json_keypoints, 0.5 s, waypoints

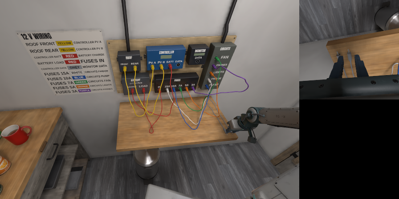R 551 -168 917, 28 8 -96, -26 97 0, 25. Base. Head 15 43. Camera 4 171 1577, 71 18 -68, 25 -97 0
{"arm": {"points": [517.0, -177.8, 1031.5, 556.7, -190.2, 916.7, 545.0, -146.3, 916.9]}, "base": [0.0, 0.0, 0.000], "head": [0.254, 0.751]}

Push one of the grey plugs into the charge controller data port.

{"arm": {"points": [546.2, -170.7, 1016.8, 582.2, -183.0, 900.8, 568.7, -139.5, 900.9]}}
